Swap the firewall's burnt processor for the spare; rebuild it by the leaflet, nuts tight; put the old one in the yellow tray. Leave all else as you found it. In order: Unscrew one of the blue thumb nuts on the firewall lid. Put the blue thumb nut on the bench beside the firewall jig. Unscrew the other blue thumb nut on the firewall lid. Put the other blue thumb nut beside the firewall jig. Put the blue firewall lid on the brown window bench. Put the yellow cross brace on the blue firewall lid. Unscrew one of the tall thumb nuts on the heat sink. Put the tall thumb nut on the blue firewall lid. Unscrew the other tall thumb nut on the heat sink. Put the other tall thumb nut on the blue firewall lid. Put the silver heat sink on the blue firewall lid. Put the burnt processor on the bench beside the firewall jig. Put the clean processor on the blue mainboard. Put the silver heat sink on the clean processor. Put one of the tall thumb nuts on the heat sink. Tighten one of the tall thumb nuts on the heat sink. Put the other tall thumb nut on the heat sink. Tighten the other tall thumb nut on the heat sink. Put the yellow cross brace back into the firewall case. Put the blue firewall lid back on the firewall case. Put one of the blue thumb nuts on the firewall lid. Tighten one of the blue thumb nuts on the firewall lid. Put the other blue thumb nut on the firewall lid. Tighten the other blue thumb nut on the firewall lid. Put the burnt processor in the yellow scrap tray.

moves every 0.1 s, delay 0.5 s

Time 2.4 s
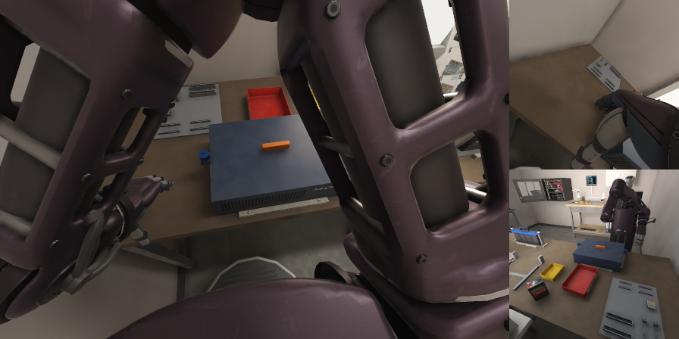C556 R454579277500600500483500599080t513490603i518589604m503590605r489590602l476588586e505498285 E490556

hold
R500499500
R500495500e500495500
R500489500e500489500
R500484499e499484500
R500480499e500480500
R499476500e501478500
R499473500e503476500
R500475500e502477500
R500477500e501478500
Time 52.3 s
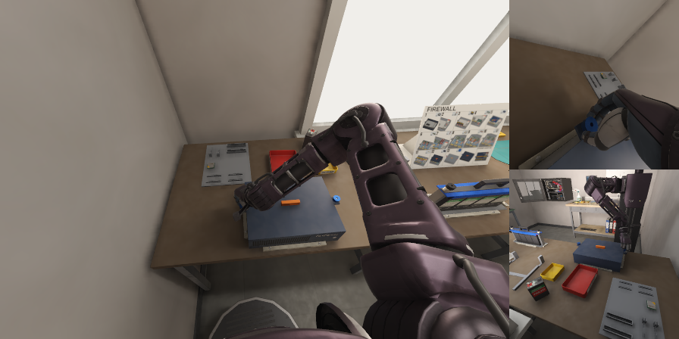C548 R491641330501600500430500572018t512524604i520555605m505554605r492533549l482533544e556550317 E488548

Rt501509498i499493498m500495498r500501500
Rt500503499i500498499m500498499r501500500
R499500499499505500500t500499500i500501500m500501500r501499500l500499500
R499500498499523499500t500497500i500503500m500503500r500499500
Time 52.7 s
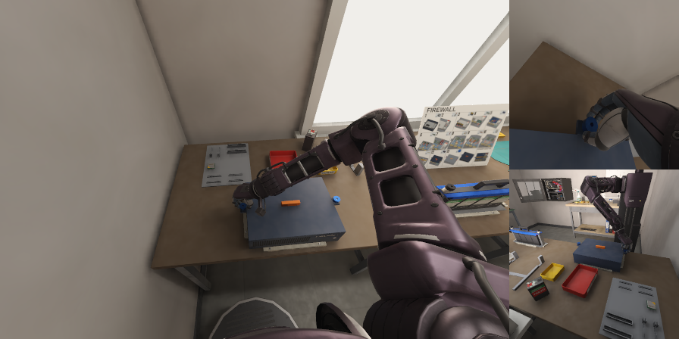C549 R491642330499600501408499538018t512524604i520555606m505554605r492534548l482534543e562553315 E488548

R499500499500544499500t500497500i500504500m500504500
R500500500500555500500e501539496
R500499501500557500500
R499500500500557500500i500501500r500500501e468521505
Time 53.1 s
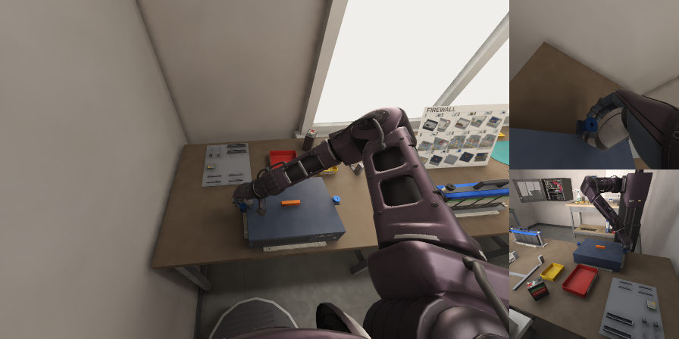C548 R491642330499600500408499540020t511523604i521556605m505555605r492535547l482534543e562554315 E488548

R498501498500557500500t501499500r500500503l500500501e447495512
R498500498500558499500r500499503l501499504e423463515
R500498501501558498500m500501500r500500505e418453508
R501497502502558498500e430464499
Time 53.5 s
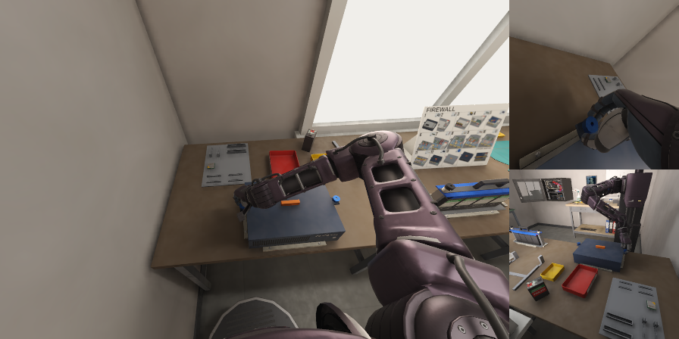C548 R491642331500600499455500589026t511520604i521559605m505559605r492534548l482534543e562567314 E488548

R501498500501558499500i499500500l500500501
R501499499501558499500r500500502l500500501
R500498500500554499500l500500501
R499498499500534499500l500500501
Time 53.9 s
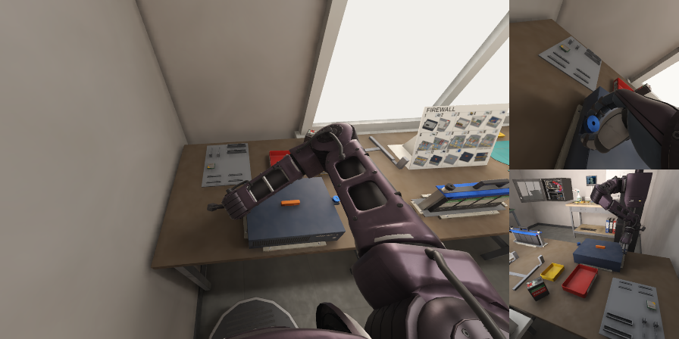C549 R491643330499600499534502594028t512519604i521560605m505560605r492533551l482533546e536559318 E488548

R499499499500513500500l500500502e491496497
R500499499r499500501
hold
Rt500504501i500495500m500495500
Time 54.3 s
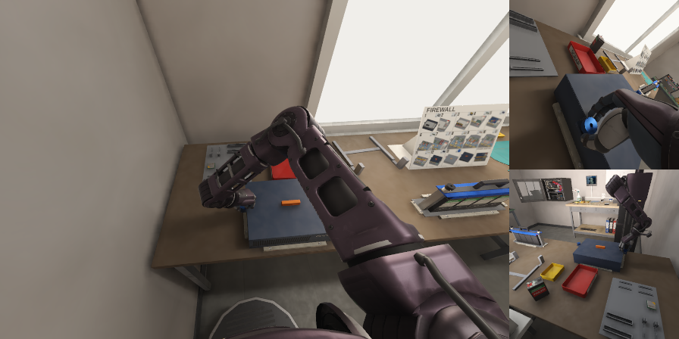C548 R491642331500600500591500540028t512519604i520560605m505560605r492534554l482533548e518553316 E488548

hold
Rt500504500i500495500m500495500
Rt500499500i500494500m500495500
Ri500498500m500495500
